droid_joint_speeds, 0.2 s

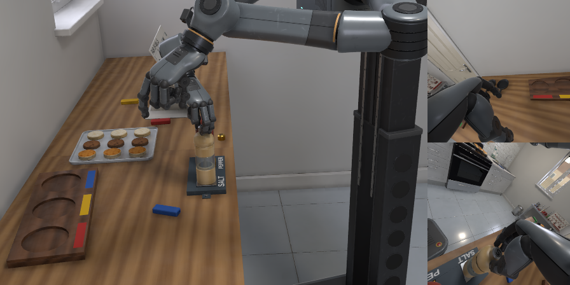R joints 47 41 -62 105 84 -61 -44, 460 18 1036, 1 0 -100, -26 97 -1, 28, tips 16 25 124, 26 69 125, 6 69 125, -13 41 63. L joints 25 77 -25 117 51 -69 72, 601 337 1222, 7 -19 -98, -91 -42 1, 46, tips 17 -4 124, 27 -88 125, 6 -44 75, -13 -40 66. Torso joints 870. Base. Camera 751 1391 1610, -21 -89 -41, -97 25 -6

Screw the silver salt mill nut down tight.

[0.49, -0.53, -0.06, -0.90, 0.87, -1.11, -2.04, 0.71, 0.000, 0.000, 0.000, 0.000, 0.000, 0.000, 0.000, 0.000, 0.000, 0.000, 0.000, 0.000, 0.01, -0.01, -0.01, 0.00, 0.00, -0.01, 0.00, 0.52, 0.000, 0.000, 0.000, 0.000, 0.000, 0.000, 0.000, 0.000, 0.000, 0.000, 0.000, 0.000, 0.000, 0.000, 0.000, 0.00]
